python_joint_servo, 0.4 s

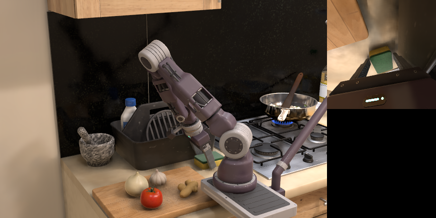R joints -44 44 -45 146 -35 -5 -43, 409 -93 926, 13 -43 -90, 99 1 14, 80. Camera -859 740 1602, 84 -44 -31, -47 -88 -2
arm.servo_j([-0.769, 0.770, -0.783, 2.550, -0.619, -0.096, -0.759])
arm.gripper.move(0.080)

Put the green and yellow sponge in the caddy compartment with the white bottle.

arm.servo_j([-0.770, 0.770, -0.783, 2.550, -0.621, -0.096, -0.757])
arm.gripper.move(0.044)
